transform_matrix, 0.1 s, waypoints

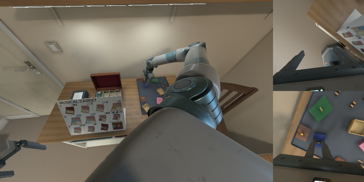R 451 -637 39, 4 10 -99, -93 37 0, 25. L 529 288 190, 0 0 -100, 0 -100 0, 128. Base. Head -50 52. Camera 104 -61 769, 39 -47 -79, -77 -64 0
right matrix: -0.364 -0.930 0.040 0.451 -0.925 0.366 0.096 -0.637 -0.104 -0.002 -0.995 0.039; gripper: 0.025
left matrix: 1.000 -0.001 -0.002 0.529 -0.001 -1.000 -0.001 0.288 -0.002 0.001 -1.000 0.190; gripper: 0.128
base: 0.000 0.000 0.000
head: -0.871 0.908

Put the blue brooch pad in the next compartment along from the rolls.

right matrix: -0.360 -0.932 0.039 0.451 -0.927 0.363 0.099 -0.637 -0.106 -0.001 -0.994 0.039; gripper: 0.000
left matrix: 1.000 -0.001 -0.001 0.529 -0.001 -1.000 -0.002 0.288 -0.001 0.002 -1.000 0.190
head: -0.867 0.907
